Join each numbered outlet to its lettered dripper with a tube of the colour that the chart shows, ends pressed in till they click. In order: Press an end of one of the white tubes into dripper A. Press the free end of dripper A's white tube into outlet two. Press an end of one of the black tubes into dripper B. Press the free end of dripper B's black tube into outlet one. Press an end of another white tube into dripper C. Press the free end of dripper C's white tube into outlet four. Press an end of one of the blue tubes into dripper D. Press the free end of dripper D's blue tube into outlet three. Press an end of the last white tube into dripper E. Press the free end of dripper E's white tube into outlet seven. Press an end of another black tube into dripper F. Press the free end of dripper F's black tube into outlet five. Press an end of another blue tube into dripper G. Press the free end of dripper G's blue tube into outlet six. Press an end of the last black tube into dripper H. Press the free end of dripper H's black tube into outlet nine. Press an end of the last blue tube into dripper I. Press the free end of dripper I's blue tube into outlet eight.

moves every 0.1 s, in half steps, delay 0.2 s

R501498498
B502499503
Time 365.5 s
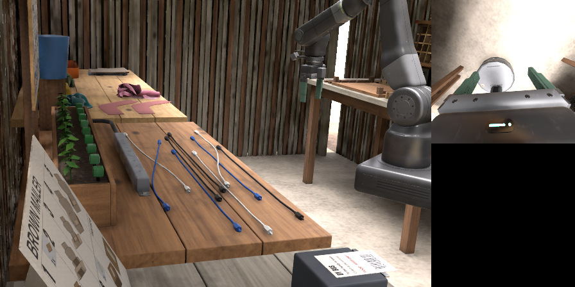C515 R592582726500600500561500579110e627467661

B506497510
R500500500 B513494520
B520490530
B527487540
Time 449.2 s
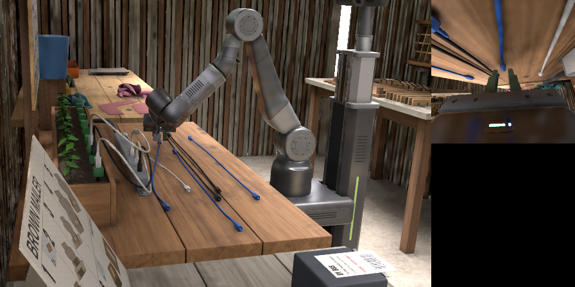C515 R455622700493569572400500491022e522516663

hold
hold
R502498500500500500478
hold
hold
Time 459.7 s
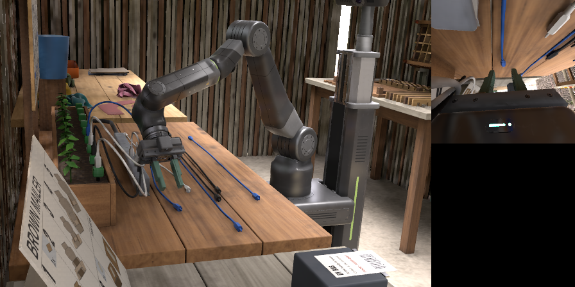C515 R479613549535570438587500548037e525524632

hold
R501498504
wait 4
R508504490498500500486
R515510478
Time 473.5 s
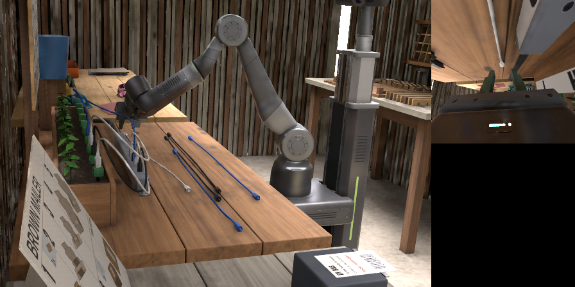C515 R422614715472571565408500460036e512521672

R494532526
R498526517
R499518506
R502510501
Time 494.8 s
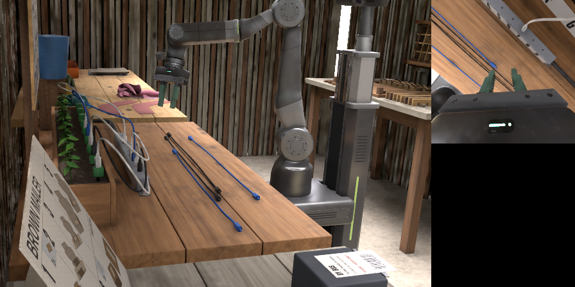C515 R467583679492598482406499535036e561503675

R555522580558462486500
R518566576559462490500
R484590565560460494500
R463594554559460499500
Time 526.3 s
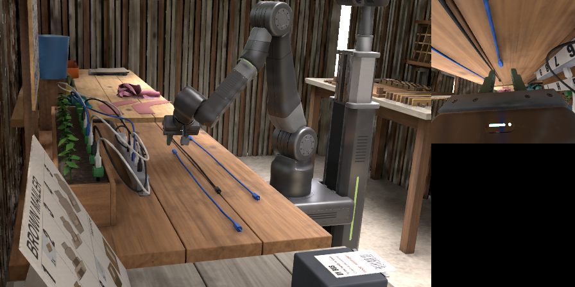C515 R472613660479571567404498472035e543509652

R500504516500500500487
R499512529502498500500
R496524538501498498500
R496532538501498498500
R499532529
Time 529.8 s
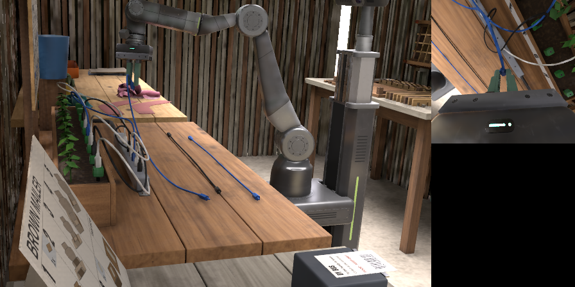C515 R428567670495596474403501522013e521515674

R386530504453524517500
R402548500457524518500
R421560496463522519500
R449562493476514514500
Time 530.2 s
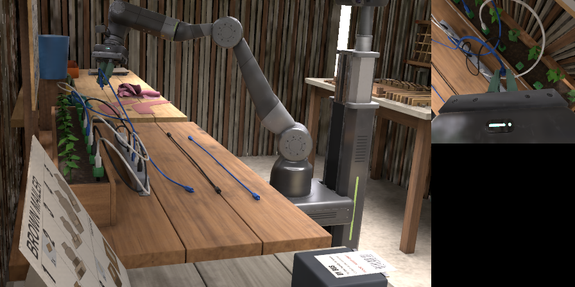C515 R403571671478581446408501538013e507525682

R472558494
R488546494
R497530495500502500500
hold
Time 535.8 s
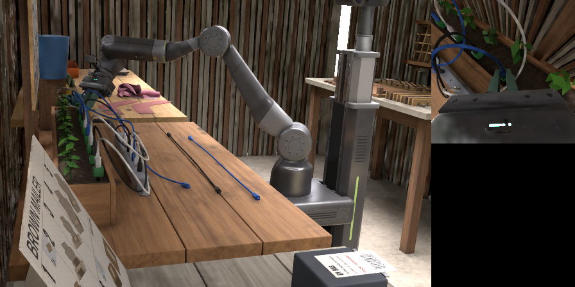C515 R393592670467570436411500546012e501530684

R501512498503500497514
R501508498503500497509
R501504498
R501494498
R504492499
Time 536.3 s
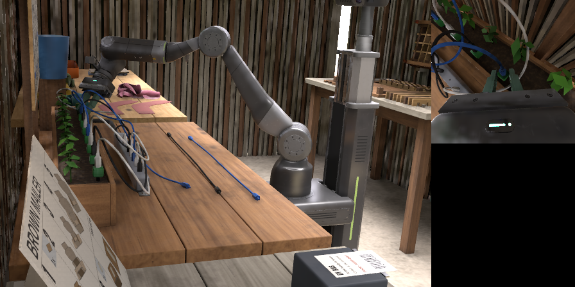C515 R393593670468571437411501546026e500530684

R504492501
R509482512500500500505
R516468525
R524452540499500502500
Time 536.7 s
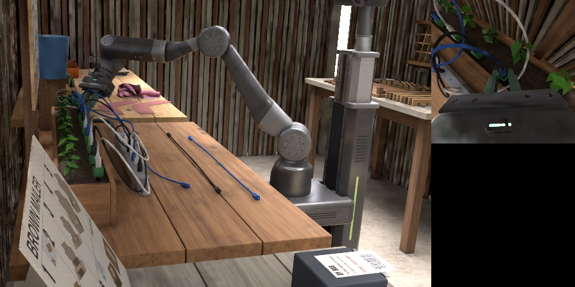C515 R394590672468571437411501546022e501530685

R528442551495500503500
R533434562491500504500
R537430569491500506500
R538430567493498506500
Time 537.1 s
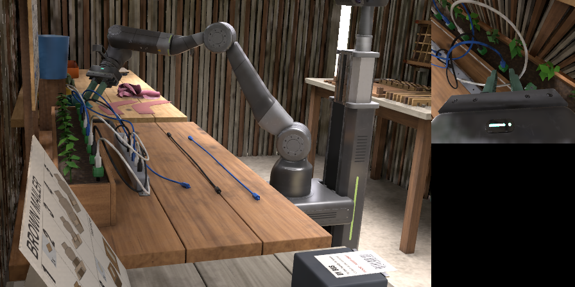C515 R399580682467568435411501546026e507526690

R539434563495500503500
R547442553502506500500
R560446537509512496500
R569462505516522490500
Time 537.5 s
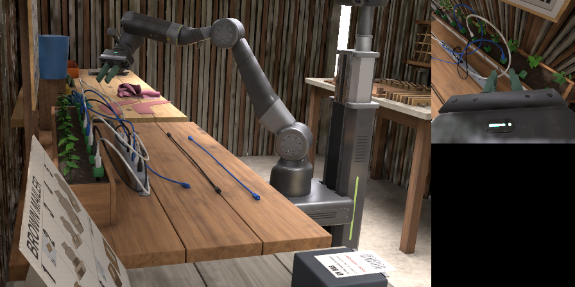C515 R407566695464565433412500547026e514522695

R573484477519530485505
R581496452525536482500
R590500444528540477510
R592502436527542473500
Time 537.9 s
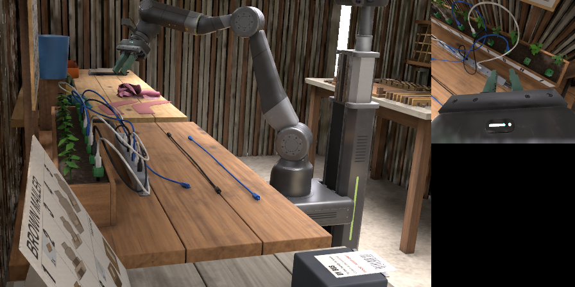C515 R422562692459577451424500565026e533510686

R589508432524542472500
R586512429522542470500
R581514426519542469500
R578520420515542468500
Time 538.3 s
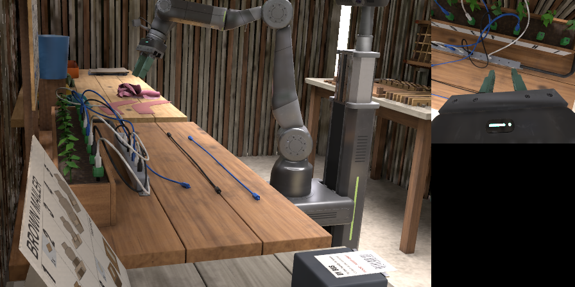C515 R444563676467592481451500587036e553504676

R575524417513542466500
R573526415510544465500
R572528411508544463500
R567532407504542464500
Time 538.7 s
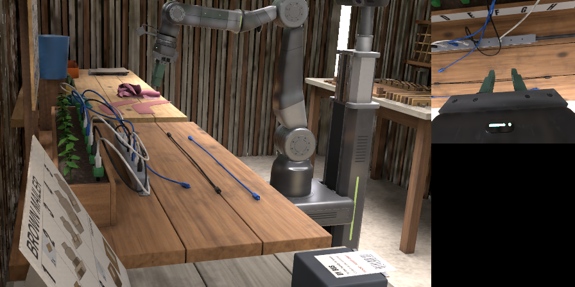C515 R457568661484599497477500597036e558503672

R562536405500542463500
R557540402497544462500
R555542401495544462500
R550546398491542463500
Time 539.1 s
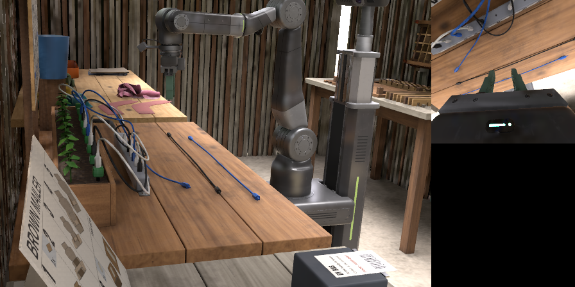C515 R472576638513599499513499599036e553504666

R544550399487542464500
R536554399484544465500
R532556398482544465500
R522562400480544468500
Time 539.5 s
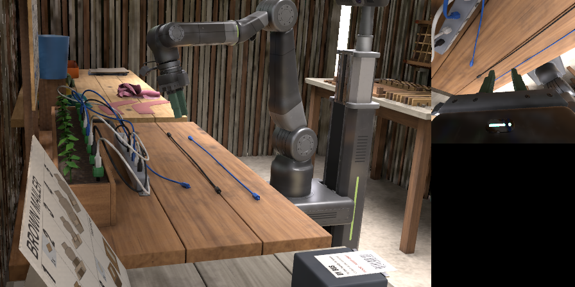C515 R480586619533594487539499592036e545507659

R513568405478544468500
R502570413475542473500
R493568426476540477500
R487560444477534481500
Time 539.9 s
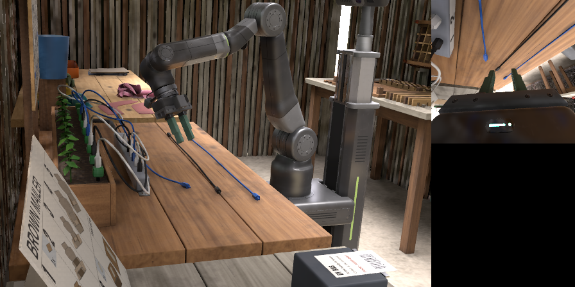C515 R484600599545581463565499576036e536511653

R485548460480526486500
R484534477488516493500
R489522488
R495512495
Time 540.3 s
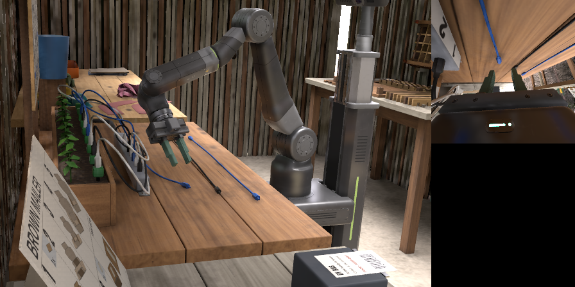C515 R481612590544571445578499562036e527516650

R498502499
hold
hold
hold
hold
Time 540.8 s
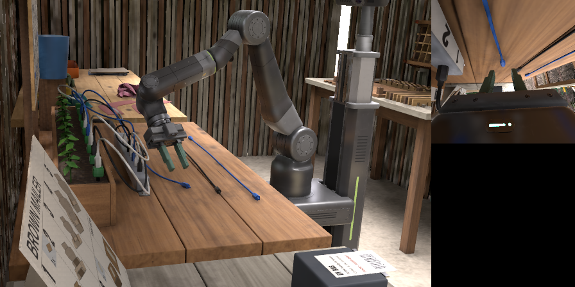C515 R480613589544571444579500562036e526516649

hold
R500498502
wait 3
R510506491498498499486
R518514481495498497500
R523526474493496496500
R523532474493496496500
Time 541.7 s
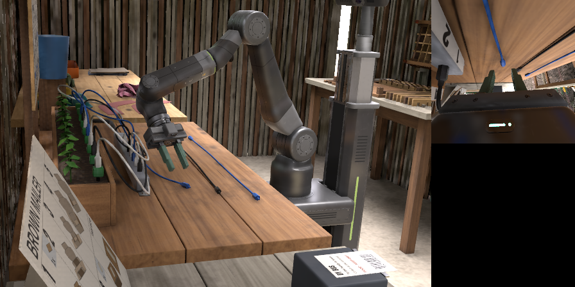C515 R481614588545570444578500562036e525517648

R518532481495498497500
R512526489498500499500
R505518497
R502510500
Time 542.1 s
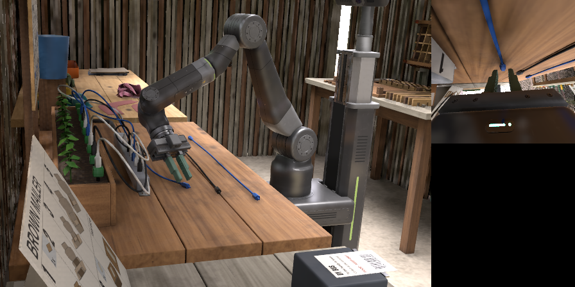C515 R485620583548566442577500564022e522520645

R500504502
hold
hold
R502498501498500500478
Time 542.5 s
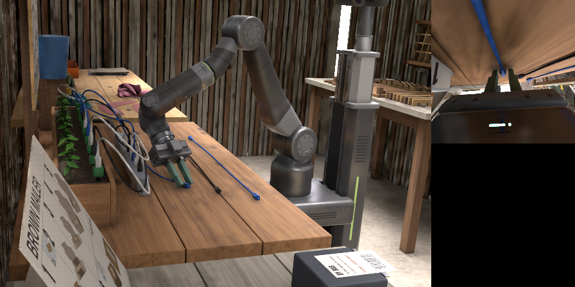C515 R485623583548566442577500564022e522520644

hold
R500498500500500500500
hold
hold
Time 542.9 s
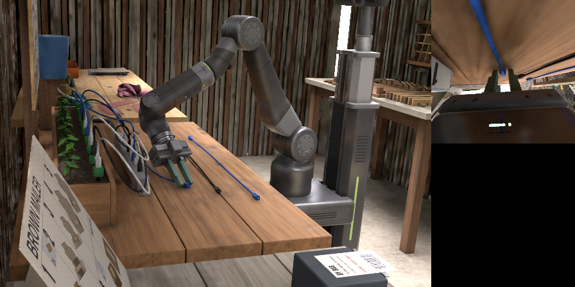C515 R485622583548566442577501564014e522520644

R502500501
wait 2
R504478507
R503456514499498502500
R503444524492494520500
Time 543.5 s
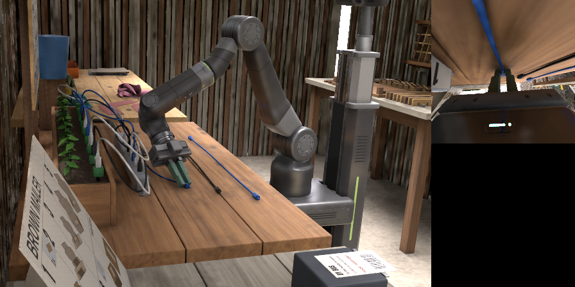C515 R485621583548566442577500564012e522520645

R502446536486490538500
R500446553482486554500
R497448566482484562500
R493452576486484565500
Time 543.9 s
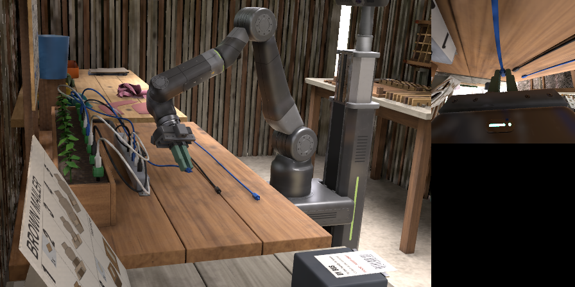C515 R486610590535571438569525568012e535511654

R488458581491486568500
R483464586495486569500
R478468591501486567500
R470474593508486568500
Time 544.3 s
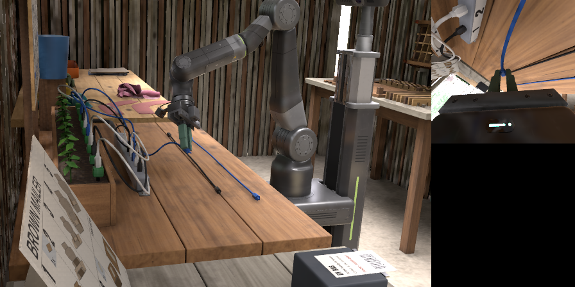C515 R483601608505575434540559570012e555504668

R462478593512486567500
R451484591519486565500
R441490590525486564500
R429498584531484561500
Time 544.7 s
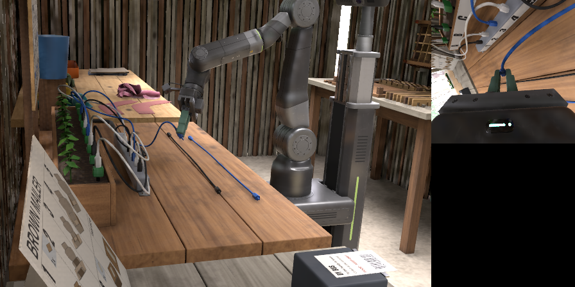C515 R475596627474575439501563578012e569502675

R419506576535480555500
R407516561541476552500
R401524543544474547500
R407528524542472541500
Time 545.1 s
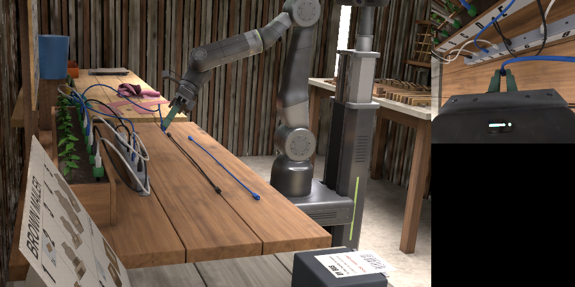C515 R458597644451573452466535587012e565503674

R415530507539474534500
R430530492525482521500
R443528483
R459522483
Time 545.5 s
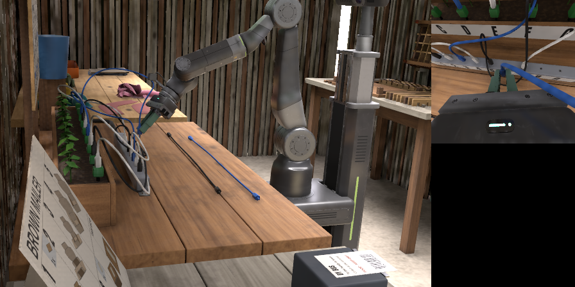C515 R439603646441571461446501584012e550505671

R476514487500500502500
R490506494
hold
hold
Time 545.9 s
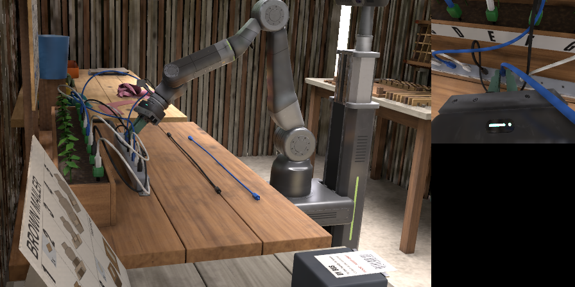C515 R434606644441571462446500584012e543507669

R502498500
hold
hold
hold
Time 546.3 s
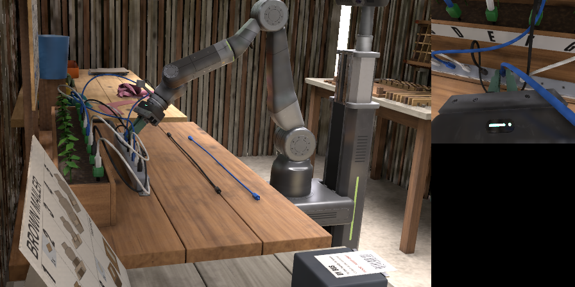C515 R434606644441571462446500584012e543507669

hold
hold
R502504500
R502512501500500502500
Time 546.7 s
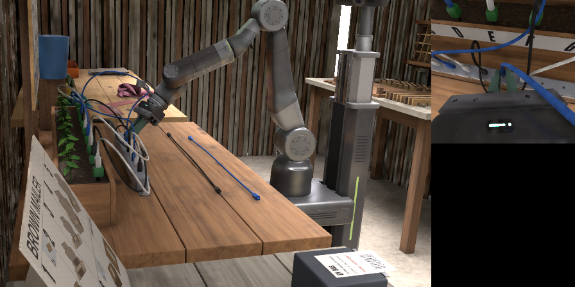C515 R434606644441571462446500584012e543507669

R502516501
R502516500
R502516500
R502518500
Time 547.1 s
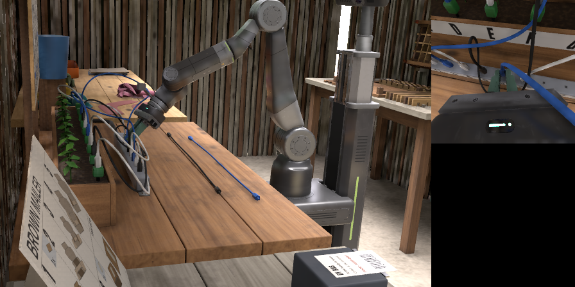C515 R435609644440570462446499584012e541507669

R502520500
R502522500
R500520500
hold
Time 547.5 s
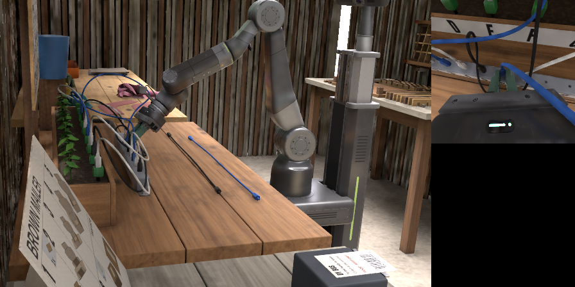C515 R435612644439569461446499584012e539508669

hold
R502510500501500498514
R502508500501500498509
R502504500
R502502500501500498514
hold
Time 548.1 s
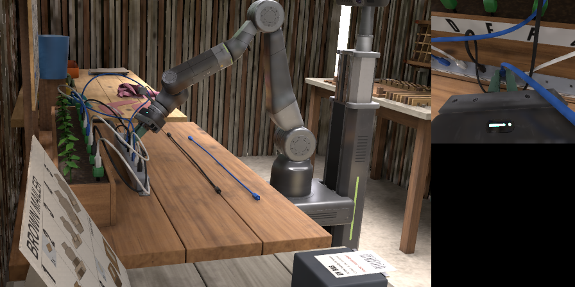C515 R435612644439570462446499584013e540508669

R502496501
R514484509
R529468518
R543452525503494495500
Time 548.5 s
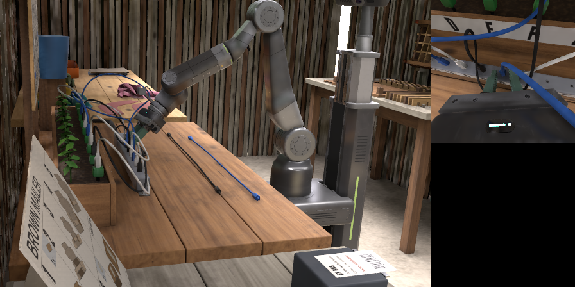C515 R435612644440570462446499584026e541507669

R552440531507488488506
R564432538517476477500
R572426545528464469504
R573422551535460465500
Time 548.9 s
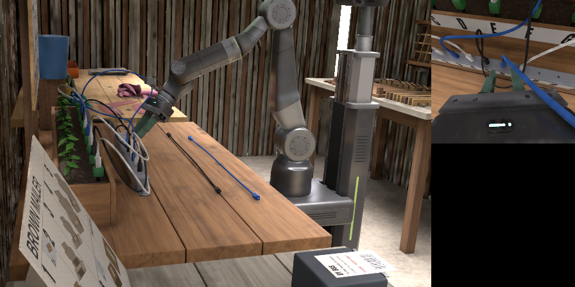C515 R445601650447575461440499580032e555504673

R571422559539460464500
R570426570542460468500
R566432581542458470500
R559450595543458474500
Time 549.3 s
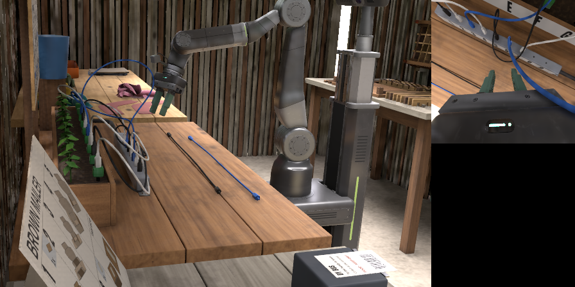C515 R462583663481595475418498557036e563503674

R547472606546460477500
R531504614547460481500
R514536614550460484500
R498562607551460488500
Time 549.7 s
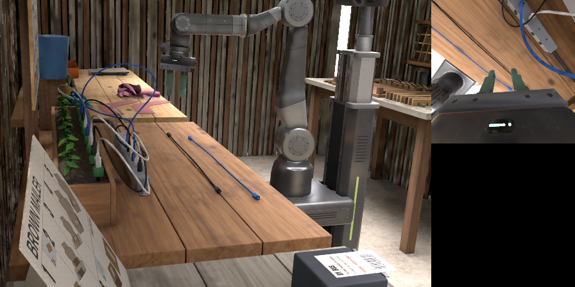C515 R471576682498600500406498533036e563503675

R487574595552458492500
R479582587552458496500
R475586578551460500500
R473584568548462503500
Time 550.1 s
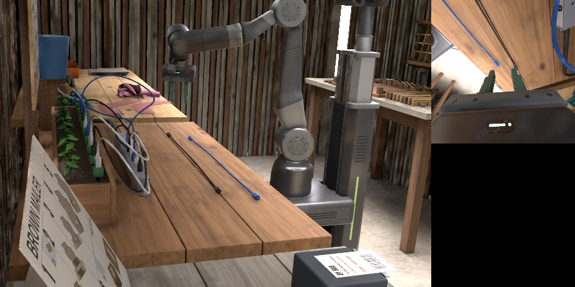C515 R470591706499592540400499500036e555504674

R474578555543464507500
R478564540534470506500
R486550526524478507500
R491536514513488505500
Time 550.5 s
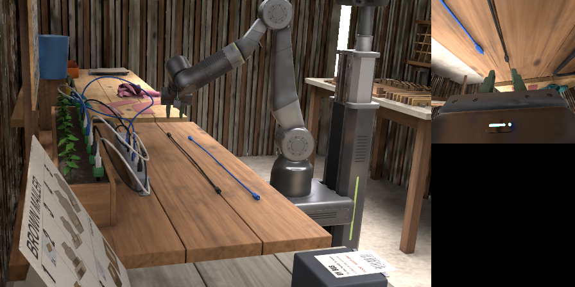C515 R465606718486577562403500478036e544506674

R496526507
R499514504
hold
hold
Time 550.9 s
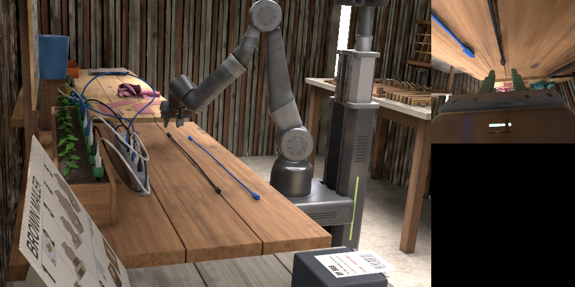C515 R463613721479571568404500471036e539508675

hold
hold
hold
hold
